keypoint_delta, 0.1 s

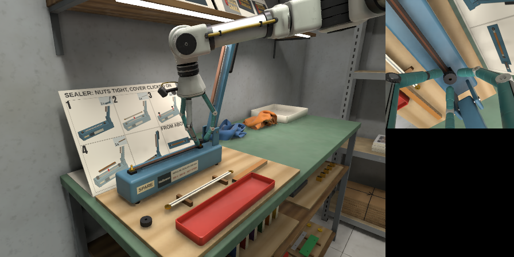R 19 233 695, 15 98 15, 28 -18 94, 30, tips 0 -21 200, 19 11 200, -19 11 200. Camera 342, 0 28 96, 100 0 0

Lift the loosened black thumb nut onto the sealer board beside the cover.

R501505500477499520520499481t500500500i500501500m500500500
